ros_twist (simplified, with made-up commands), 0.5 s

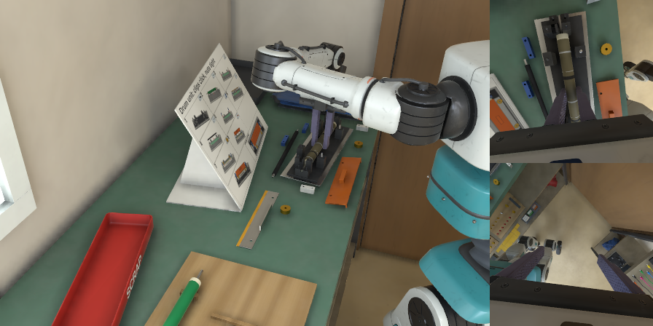R 290 -331 321, 0 0 -100, 0 -100 0, 128. L 498 200 38, 0 0 -100, -66 -75 0, 23. Base. Camera -620 752 782, 80 -24 -55, -28 -96 1

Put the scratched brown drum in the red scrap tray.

right_twist: {linear: {x: 0.000, y: 0.000, z: 0.000}, angular: {x: 0.00, y: 0.00, z: 0.00}}
right_gripper: {position: 0.128}
left_twist: {linear: {x: 0.000, y: 0.000, z: 0.059}, angular: {x: 0.00, y: 0.00, z: 0.00}}
left_gripper: {position: 0.000}
cmd_vel: {linear: {x: 0.000, y: 0.000}, angular: {z: 0.000}}
